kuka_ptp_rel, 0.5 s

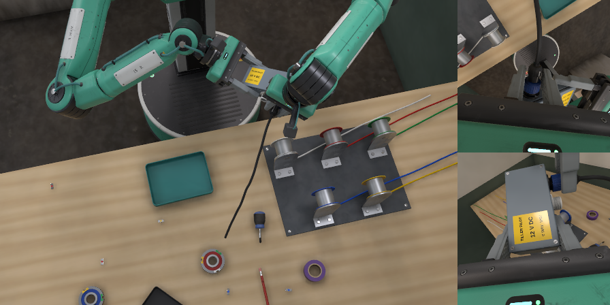R joints 71 28 -56 125 48 -64 -139, 549 53 419, 57 73 -37, 78 -63 -5, 60. L joints 111 20 -93 68 -55 100 14, 637 66 440, -23 -21 -95, -58 -75 31, 24. Torso joints 664. Base. Camera 1112 -187 1519, -34 10 -93, 25 97 2

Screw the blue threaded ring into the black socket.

R: GRIP(49.7)
L: PTP_REL {A1 -14.61, A2 3.05, A3 11.51, A4 -8.58, A5 23.47, A6 0.51, A7 -1.98}
L: GRIP(15.9)
